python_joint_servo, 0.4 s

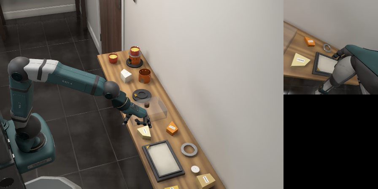R joints 33 1 107 36 1, 489 -265 162, 0 1 -100, 83 -56 0, 72, tips 15 -12 123, 16 105 124, 6 44 79. Torso joints 477. Camera 5 -1106 1212, 38 64 -67, 88 -48 4
arm.servo_j([0.583, 0.010, 1.862, 0.624, 0.014])
arm.gripper.move(0.072)
arm.move_thumb(0.015, -0.012, 0.123)
arm.move_index(0.016, 0.105, 0.124)
arm.move_middle(0.006, 0.044, 0.079)
torso.move(0.477)

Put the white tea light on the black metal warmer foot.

arm.servo_j([0.587, 0.042, 1.842, 0.593, -0.037])
arm.gripper.move(0.052)
arm.move_thumb(0.015, 0.000, 0.124)
arm.move_index(0.016, 0.088, 0.125)
arm.move_middle(0.006, 0.044, 0.074)
